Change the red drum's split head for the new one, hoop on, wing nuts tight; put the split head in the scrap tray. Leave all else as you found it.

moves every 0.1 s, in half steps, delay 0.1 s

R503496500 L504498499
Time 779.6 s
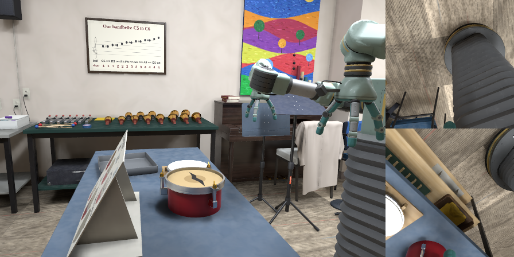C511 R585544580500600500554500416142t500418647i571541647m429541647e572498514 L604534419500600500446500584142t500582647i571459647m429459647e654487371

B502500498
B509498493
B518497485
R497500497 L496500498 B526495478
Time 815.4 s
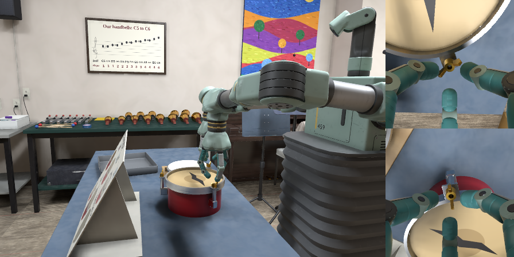C511 R519577512500600500524500403028t500478646i519510646m481511646e549529575 L521577459500600501579499562027t500522646i519489647m481489646e551502396

hold
L503498497500508500500
R503496497500502500500
hold
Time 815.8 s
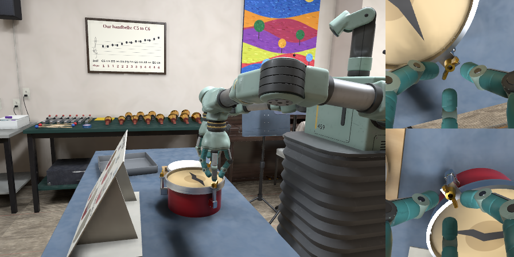C511 R519577512500600500495500400028t500478646i519510646m481511646e549531574 L521577459500600501593499538027t500522646i519489647m481489646e551500397

hold
R502508499 L504508499500504500500
R502520499500502500500 L505520496500506500500
R502532499 L505532496
R502536499t500503500i498499500m503498500 L503536497t500497500i498501500m502502500
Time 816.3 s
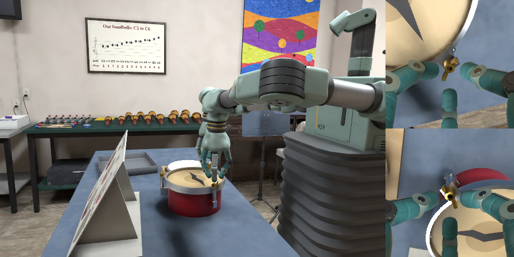C511 R519578512500600500495500400028t500478646i519510646m481511646e549532574 L521578459500600500593500536027t500522646i519489647m481489646e551501397

R502530499t500502499i496498499m503498499 L503530497t500497499i496502499m503502499
R504522499t500502500i498499500m502499500 L503522500t500497500i497502500m502501500
Rt500504500i496498500m503498500 Lt500496500i496502500m504502500
Rt500503501m503498501 L504504499i496502501
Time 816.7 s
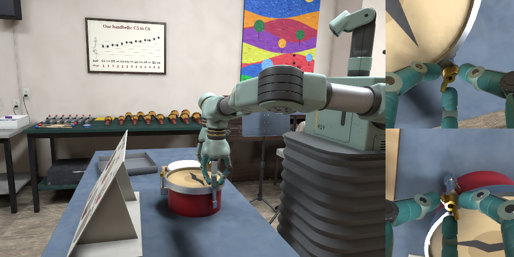C511 R519584512500600500494500400023t500480646i516509646m483510646e550535574 L521584459501600500594499535022t500519646i516491646m483490646e550504397

Rt500504501i496498501 L503500497t500496500i497502500m503502500
Rt500501499i498499499m502499499 Lt500499499i498501498m502501499
R502498499t500505498i493496497m507496497 Lt500496498i495503496m505503497
R502498499500496500500i494497497 L502498499500498500500t500497498e498512501
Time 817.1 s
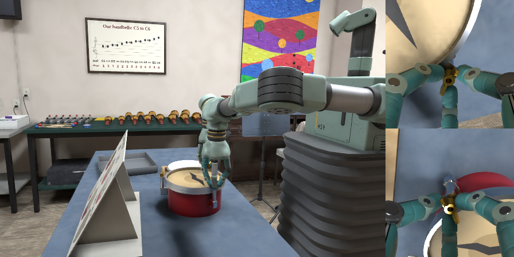C511 R519584512500600500494500400016t500483646i513507646m486508646e550535574 L521584459500600500594500535015t500516646i513492646m486492646e550505397

R503496497500484500500t500505498i494497497m506497497 L502496499500486500500
R503496497500464500500t500505498i493496497m506498497 L503496500500464500500t500496498i495503498m504501498
R503496497500426500500t500505497i492495495m507497496 L503496500501424502500t500495498i493504497m506502498
R503496497500390500500t500505498i492495496 L503496500500388503500m505502498
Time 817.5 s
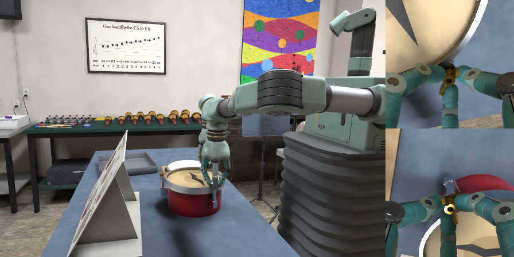C511 R519584512500600500505500400011t500486645i512507646m488505645e550535574 L521585459501600500590499544012t500515645i512493645m488494644e550506397

R503496497500364500500m509499496 L503496500500360500500t500494498i492505496m506503497
R502496496500352500500i492495496m509500497 L503496500500346500500t500493497i490505495m508503496
R502496496498346501500m509501497 L501496502500342500500
R503496497498344501500 L502496499500340500500t500493496i490506494m508504495e497534500
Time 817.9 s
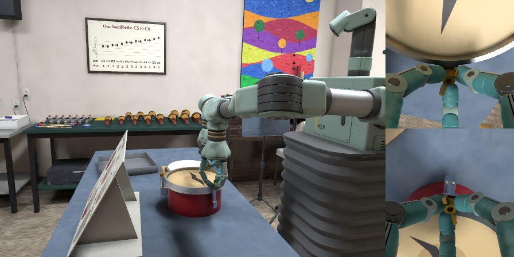C511 R519584512501600500569500428010t500487645i512507646m488504645e549530575 L521584459500600500537500593010t500514645i512493645m489495644e550509396

R503496497498344501500i491494495m509501496 L502496499500340500500
R503496497500344500500t500505498i490493494m510500496 L502496499500340500500
R503496497500346500500t500506497i489493493m511499495 L500496500500340500500
R504496499500346500500t500503499i492495496m508501497 L500496500500340500500
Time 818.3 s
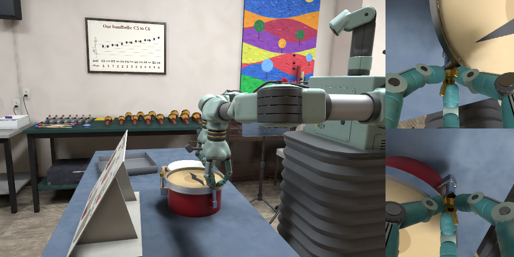C511 R519584512500600500600500504010t500488645i512507646m489504645e549525575 L521584459500600500453500588009t500513645i512493645m489495644e550513395

R504496499500346500500t500502499i493495496 L502496499500340500500
R504496499498344501500i492495496m508502497 L502496499500340500500
R504496499498344501500 L502496499500340500500e501542502
R504496499498344501500m509502497 L502496499500340500500
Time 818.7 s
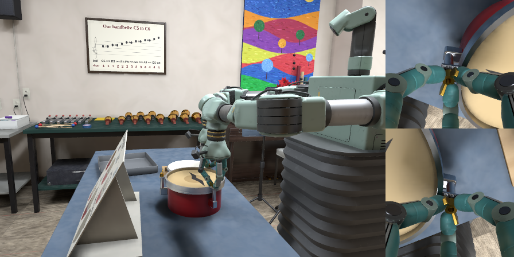C511 R520584511500600500564500577010t500488645i512507646m488505645e548520575 L521584459500600500402500522009t500513645i512493645m489495644e550518395

R503496500500344500500t500502499m508502497 L502496496500340500500
R503496500500344500500 L502496496500340500500
R503496500500344500500m509501497 L502496496500340500500
R503496500500346500500m508502498 L503496497500340500500
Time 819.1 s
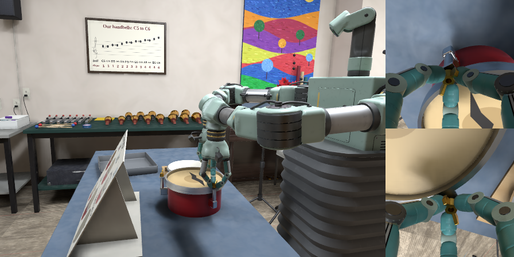C511 R520584512500600500484500599010t500488645i512507646m488505645e548516575 L521584459500600500421500439009t500513645i512493645m489495644e550525395

R503496500500346500500i491494495m509502497 L503496497500340500500e505546509
R503496500500352500500t500501499i492495495m508502497 L505496496500348500500
R502494499500392500500i493496496 L503496497500388500500
R502490499500436500500t500502499i491496495 L503492497
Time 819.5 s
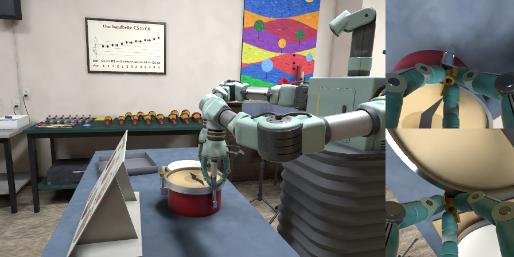C511 R520584512500600500417500556010t500487645i513507646m490506645e548512575 L521584459500600500493500400009t500512644i512493645m489496643e551531395

R502484499t500506498i489494495m508496496 L504484499500474500500e497486503
R502476499t500505498m507496496 L504476499t500496498i491505495m506501498e496476501
R503468497t500504498i491495495 L503468497t500498499i493504496m504499499e496470498
R504464499i492496495m506498497 L503466497e496472501
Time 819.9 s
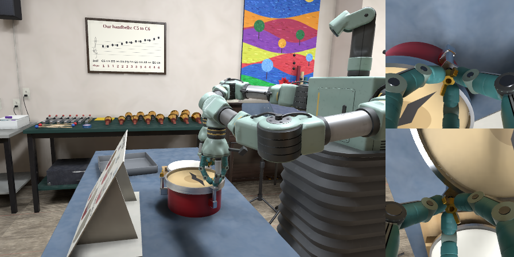C511 R520582512500600500408500539009t500488645i512507646m489505645e548510575 L521582459500600500512500401009t500512644i512493645m489496644e551531395

R504472499t500503499i493496496m505499498 L504472499
R503482500m505500498 L503482500
Ri492496496m506499497
Rm506500497 L502496499
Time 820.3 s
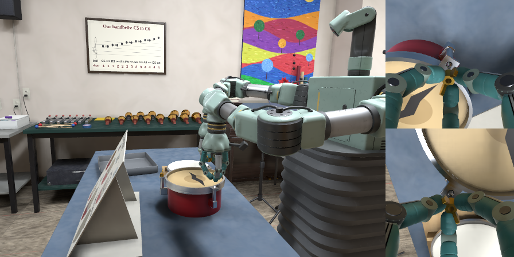C511 R520578512500600500408500539010t500487645i513507646m489505645e548508575 L521578459500600500512500401010t500513644i512493645m489495644e551527395

hold
Ri493496497m505500498
R504494499500504500500 L505494496500502500500
R508478501500528500500t500502499 L511474488500516500500i493505496
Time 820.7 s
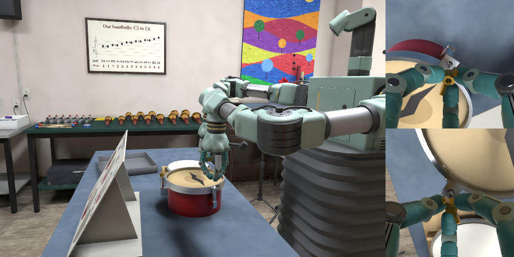C511 R520578512500600500408500540010t500488645i513507646m489505645e548508575 L521578459500600500512500401010t500513644i512493645m489495644e551527395

R514462504500558500500m504500499 L520456474500536500500
R521460509501592502500i493496497 L536460453500570500500
R527470513501618502500m504501499 L550484433500600500500
R532486515500634500500 L562526419500622500500
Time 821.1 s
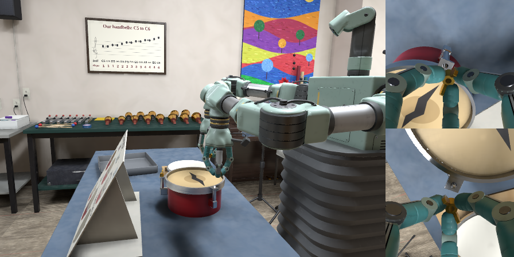C511 R522574513500600500425500567010t500487645i513507646m489506645e549507576 L524573455500600500489500401010t500513644i512493645m489495644e551523391

R532496515500642500500i493496496m505500498e518518524 L564562415500630500500t500496498i491505495m506501497
R530506516500644500500i492496496 L561596421500620500500i490506495m507501497
R531510518500644500500 L553622433500604500500t500494498i489507494m509502496
R531516518500644500500i493496496 L542636450499578498500
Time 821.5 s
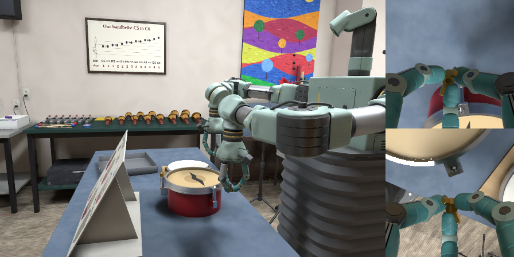C511 R526573516500600500492500600010t500488645i513507646m489506645e552510580 L532583442499600500430500429009t500513644i512493645m489495644e555524377

R533522516500644500500 L529638467500554500500m508502496
R533528516502646499500 L520620480500532500500t500495497i489507493
R533532516502646499500 L511596488500516500500t500498499i493504496m504499499
R532540515500646500500 L506566495t500497498i491505495m505500498
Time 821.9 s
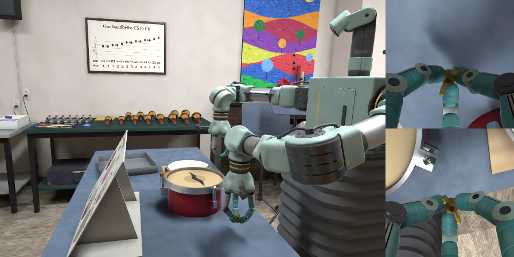C511 R531577518500600500565500576010t500488645i513507646m489506645e556515583 L537604436500600500412500453009t500512645i512493645m490495644e560535371

R532548515500646500500t500503498i492496496m506500498 L503544497t500498499i494503497m503500499
R533560516501646502500 L503524500t500499499i498501499m501500499
R531574518500644500500e524548516 Lt500501500i501500500m499500500
R529598515500632500500t500504498i490494495m507499497e522556510 Lt500502500i502499500m499499500
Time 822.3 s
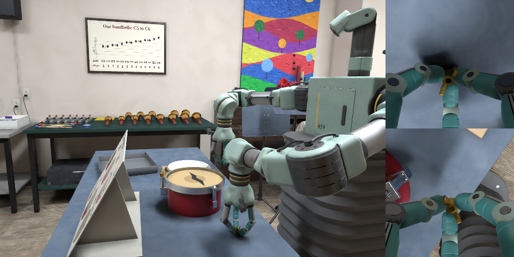C511 R536586521500600500600500507010t500488645i513507646m490506645e559522586 L537612436500600500411500455010t500513645i513492646m489495644e561540371

R526618512500616500500t500505498i489494494m509498496e520564504 L503500497t500503500i503499500m497498500
R521616509500582500500i488494494e514562498 Lt500504500i503499500
R514600504500548500500e508552493
R507572502501522502500i489494494e502536493 L502498499t500504501i502499500m497497501
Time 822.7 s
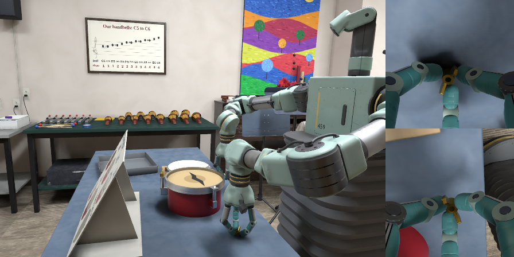C511 R539603523500600500587500450009t500488645i513507646m490506645e563531588 L537612436500600500411500455017t500517645i516491646m486494644e561541371

R503550500t500503498i492496496m506499497 Lt500504501i502498500m496497502
R504528499t500501499i497498499m502500499 Lt500503501m496497502
Rt500499500i501500500m499500500 Lt500502501i502499501m497498502
Rt500498500i502501500m498501500 Lm498498501
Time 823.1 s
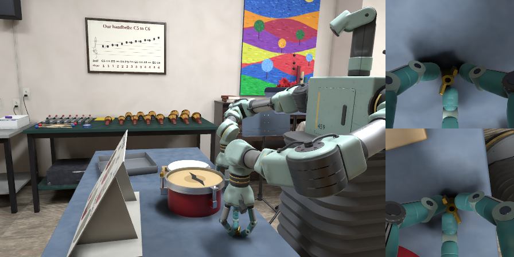C511 R539612523500600500584500445011t500488645i514507647m490506645e563536587 L537612436500600500411500455024t500521646i518489646m483491646e561541371

Rt500497500i503502499m497502500 Lt500501501
Rt500495500i503502499m496503500
Rt500494501i504502500m495504501
Rt500495501m495503501
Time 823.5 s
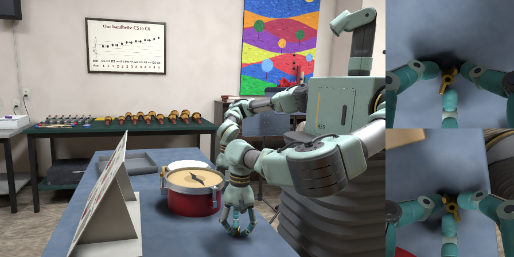C511 R540612523500600500584500445018t500483645i517509646m486508645e563536587 L537612436500600500411500455027t500522647i519489647m481489646e561541371

Rt500496501i502501501m496502501
hold
hold
R502466499t500502501i497499500m501499501 L502466499
R499432498500502500500t500502499i495498498m503498499 L503434497
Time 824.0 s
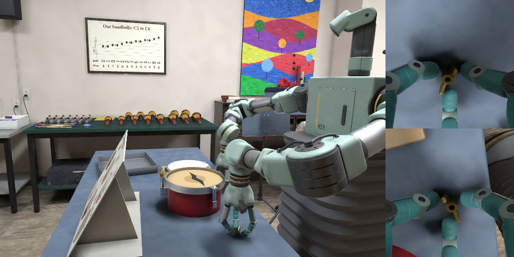C511 R540612523500600500584500445027t500479646i519510647m482510646e563536587 L537612436500600500411500455027t500522647i519489647m481489646e561541371

R492392494500506500500t500502500i498499500m502499500 L499390493501504502500
R482370489500514500500t500503499i495497498m505498498 L497366484500508500500
R463360476500526500500t500500501i501500501m500500501 L492352470500514500500
R443364465500540500500t500502499i496498498m504498498 L487354458500520500500
